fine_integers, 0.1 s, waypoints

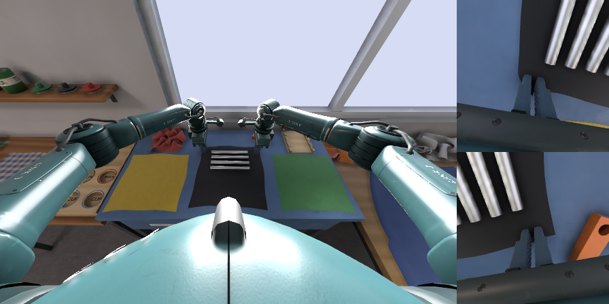R 562 -126 814, 1 5 -100, 100 0 1, 7. L 568 110 814, 0 -5 -100, -100 1 0, 7. Base. Head 0 49. Camera 106 0 1319, 66 0 -75, 0 -100 0
56172,-12612,81410,-22011,-21996,-752,706,56756,10979,81394,21859,-22126,530,745,0,0,0,16,8511

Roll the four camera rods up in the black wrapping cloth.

55964,-12695,80959,-21964,-22003,-577,721,56533,11108,80995,21880,-22039,500,679,-64,0,1,23,8513
